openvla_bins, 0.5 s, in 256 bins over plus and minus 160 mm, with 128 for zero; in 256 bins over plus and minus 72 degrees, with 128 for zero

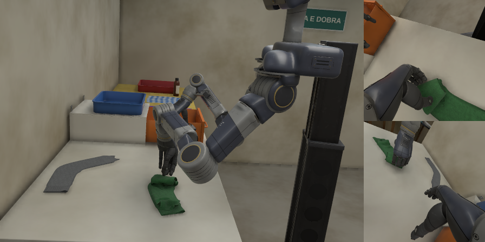R -23 36 1527, -7 96 26, -79 11 -60, 96, tips 15 -12 123, 21 105 124, 4 106 126, -13 107 122, -28 104 102. L -54 192 1268, -18 98 -8, -28 -13 -95, 44, tips 15 -17 125, 21 -76 125, 4 -76 125, -13 -77 122, -28 -79 109. Base. Camera 1374, 7 -96 -27

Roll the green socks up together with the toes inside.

128 128 128 128 128 128 255 128 128 128 128 128 128 128 128 128 128 128 128 128 128 128 127 146 134 124 129 129 89 128 124 128 128 132 128 128 132 128 128 131 128 128 133 128 128 128 128
